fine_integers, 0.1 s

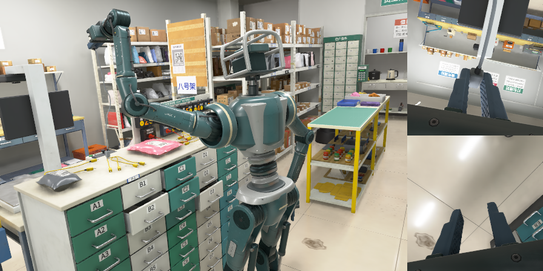R 93 -379 584, -1 -1 -100, 44 90 -1, 34. L 407 512 1601, 93 13 -35, -13 99 0, 16. Base. Camera -805 1013 1515, 74 -63 -24, -66 -75 -6
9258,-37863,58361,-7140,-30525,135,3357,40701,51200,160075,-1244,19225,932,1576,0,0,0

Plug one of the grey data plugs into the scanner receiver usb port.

9256,-37863,58360,-7140,-30524,134,3357,40695,51199,160081,-1245,19225,931,30,11,-22,-1
